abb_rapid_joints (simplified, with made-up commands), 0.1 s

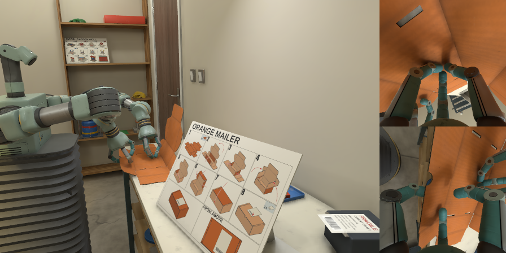R joints 106 26 -112 129 -135 74 -76, 443 -37 28, 36 22 -91, 91 -28 29, 49, tips 0 -35 134, 27 16 133, -27 16 133. L joints 95 26 -103 90 -96 60 46, 563 10 19, 13 -45 -88, 99 6 12, 6, tips 0 12 147, 8 -4 145, -11 -6 146. Torso joints 251. Base. Camera 408 -1239 451, 26 94 -23, 96 -27 -2
T_ROB_R: MoveAbsJ [105.5,26.1,-111.6,129.0,-135.0,74.0,-75.6], v10, fine, tool0;
T_ROB_R: g_MoveTo 48.9;
T_ROB_R: Set_thumb [0.0,-35.0,134.0];
T_ROB_R: Set_index [26.9,15.8,132.7];
T_ROB_R: Set_middle [-26.9,15.8,132.7];
T_ROB_L: MoveAbsJ [94.9,25.7,-103.1,90.2,-95.5,60.0,46.3], v10, fine, tool0;
T_ROB_L: g_MoveTo 6.4;
T_ROB_L: Set_thumb [0.0,12.2,146.6];
T_ROB_L: Set_index [8.0,-4.4,145.2];
T_ROB_L: Set_middle [-10.6,-6.1,146.3];
Set_torso [251.4];
Set_base [0.0,0.0,0.0];

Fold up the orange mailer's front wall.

T_ROB_R: MoveAbsJ [102.1,34.7,-107.1,128.7,-133.8,64.9,-76.7], v400, fine, tool0;
T_ROB_R: g_MoveTo 46.2;
T_ROB_R: Set_thumb [0.0,-30.1,132.0];
T_ROB_R: Set_index [27.0,15.7,133.0];
T_ROB_R: Set_middle [-27.0,15.7,133.0];
T_ROB_L: MoveAbsJ [93.7,25.5,-103.5,89.6,-95.6,59.5,46.1], v80, fine, tool0;
T_ROB_L: g_MoveTo 32.6;
T_ROB_L: Set_thumb [0.0,12.5,147.0];
T_ROB_L: Set_index [43.2,-20.4,154.1];
T_ROB_L: Set_middle [-10.8,-6.4,146.4];
Set_base [0.2,0.1,0.0];
